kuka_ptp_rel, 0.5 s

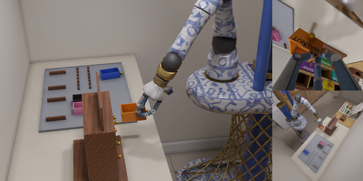R joints -66 27 -28 119 -26 17 -22, 474 269 953, 49 0 -87, 1 100 0, 0, tips 0 -10 146, 5 4 146, -5 4 146. Torso joints 558. Base. Camera 634 1663 1871, -9 -86 -50, -99 12 -3

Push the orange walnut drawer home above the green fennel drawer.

PTP_REL {A1 -2.39, A2 7.99, A3 6.71, A4 -20.40, A5 5.03, A6 15.33, A7 2.56}
GRIP(22.4)
